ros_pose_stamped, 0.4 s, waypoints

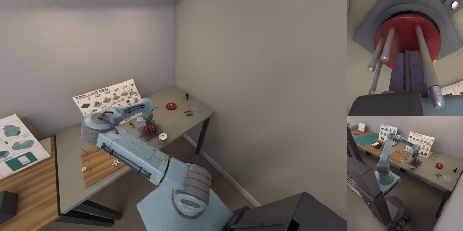R 552 -67 861, -1 0 -100, 49 87 -1, 7. Base. Camera 5 135 1512, 57 -44 -70, -61 -79 0
pose: {position: {x: 0.5515, y: -0.0673, z: 0.8613}, orientation: {x: -0.252, y: -0.968, z: 0.003, w: 0.004}}
gripper: {position: 0.0067}
base: {forward: 0.0000, left: 0.0000, turn_left: 0.000}

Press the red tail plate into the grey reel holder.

pose: {position: {x: 0.5523, y: -0.0671, z: 0.8589}, orientation: {x: -0.256, y: -0.967, z: 0.003, w: 0.004}}
gripper: {position: 0.0004}
base: {forward: 0.0000, left: -0.0001, turn_left: 0.000}
